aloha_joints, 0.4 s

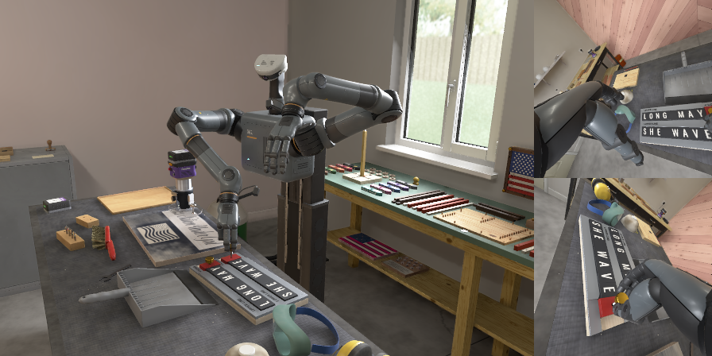R joints 101 17 -106 101 48 -43 86, 455 229 75, 0 0 -100, 70 71 0, 18, tips 18 28 123, 25 63 124, 6 63 124, -14 43 56. L joints 69 133 -52 115 -77 70 -145, 427 413 374, 0 0 -100, -90 -43 -1, 96, tips 17 13 122, 29 -106 123, 6 -107 125, -18 -107 121. Torso joints 720. Base. Camera 1280 1308 674, -65 -72 -27, -74 67 1
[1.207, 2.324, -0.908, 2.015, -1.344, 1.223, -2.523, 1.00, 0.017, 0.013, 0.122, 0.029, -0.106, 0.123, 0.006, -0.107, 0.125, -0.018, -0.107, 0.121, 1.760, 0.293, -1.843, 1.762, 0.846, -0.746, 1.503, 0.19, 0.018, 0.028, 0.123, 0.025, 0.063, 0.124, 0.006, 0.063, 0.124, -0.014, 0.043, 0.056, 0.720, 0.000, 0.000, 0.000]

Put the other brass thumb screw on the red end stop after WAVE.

[1.207, 2.324, -0.908, 2.015, -1.344, 1.222, -2.523, 1.00, 0.017, 0.013, 0.122, 0.029, -0.106, 0.123, 0.006, -0.107, 0.125, -0.018, -0.107, 0.121, 1.745, 0.286, -1.848, 1.752, 0.831, -0.744, 1.507, 0.04, 0.019, 0.039, 0.120, 0.025, 0.057, 0.123, 0.006, 0.058, 0.121, -0.013, 0.043, 0.056, 0.720, 0.000, 0.000, 0.000]
